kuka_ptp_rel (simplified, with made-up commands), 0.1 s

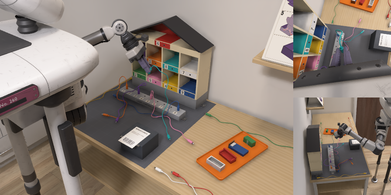R joints -74 91 69 110 67 79 27, 710 43 250, 23 -51 -83, -91 -40 -1, 11. Torso joints 612. Base. Camera -218 -740 865, 64 55 -53, 64 -77 -2

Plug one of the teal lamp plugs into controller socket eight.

PTP_REL {A1 -1.47, A2 -3.11, A3 2.25, A4 2.97, A5 2.67, A6 -3.51, A7 -0.95}
GRIP(0.1)
